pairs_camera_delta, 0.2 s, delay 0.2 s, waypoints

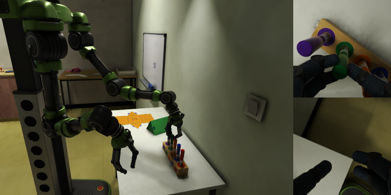R -77 282 736, 20 98 6, -75 19 -63, 29, tips 0 -23 146, 12 22 146, -12 23 147. L 150 227 1054, -7 90 42, 68 36 -64, 7, tips 0 13 143, 12 -12 146, -12 -9 145. Base. Camera 1458, 3 -94 -34

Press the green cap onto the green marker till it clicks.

R: position x=+0 y=+0 z=-1 rotation rx=-0.1 ry=+0.0 rz=+0.0 grip=-1 thumb thumb_x=+0 thumb_y=+0 thumb_z=+0 index index_x=+0 index_y=+0 index_z=+0 middle middle_x=+0 middle_y=+1 middle_z=+0 | L: position x=-1 y=-10 z=-3 rotation rx=+0.0 ry=-0.1 rz=+0.1 grip=-7 thumb thumb_x=+0 thumb_y=-25 thumb_z=-13 index index_x=+0 index_y=+22 index_z=-10 middle middle_x=+0 middle_y=+19 middle_z=-9 | base forward=+0 left=+0 turn_left=+0.0
